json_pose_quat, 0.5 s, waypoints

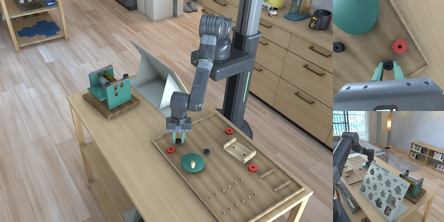R 619 418 31, 0 0 -100, 85 -53 0, 27. Base. Camera 1239 1306 1073, -41 -66 -63, -85 53 0
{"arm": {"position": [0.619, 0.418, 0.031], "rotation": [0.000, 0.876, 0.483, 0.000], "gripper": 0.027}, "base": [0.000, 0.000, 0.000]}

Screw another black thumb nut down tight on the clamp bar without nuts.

{"arm": {"position": [0.636, 0.271, 0.134], "rotation": [0.000, 0.782, 0.623, -0.001], "gripper": 0.013}}
